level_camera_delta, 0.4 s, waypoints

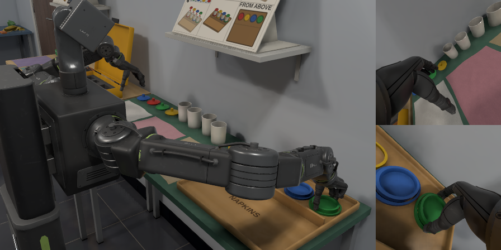R 389 620 847, 1 100 0, 81 -1 59, 71, tips 13 -2 104, 19 82 106, 5 81 105, -9 36 47, -18 35 43. L -231 462 1425, 0 100 0, -81 0 -58, 81, tips 13 10 103, 18 -89 104, 3 -90 105, -11 -90 102, -24 -88 86. Base. Camera 645, 0 41 91, 100 0 0

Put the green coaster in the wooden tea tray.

R500500500500500500505t500494499i500502499m500506500r500499500l500500500 L500500500 B500500500
